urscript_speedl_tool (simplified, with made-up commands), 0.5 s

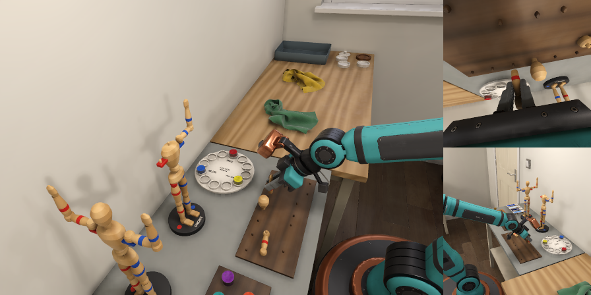R 109 609 561, -59 78 22, -35 0 -94, 15. Camera 679, -4 63 78, 100 7 0

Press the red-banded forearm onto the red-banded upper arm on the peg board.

speedl(in_tool([0.008, 0.160, -0.058, -0.10, 0.00, -0.13]), a=5)
rq_move(255)
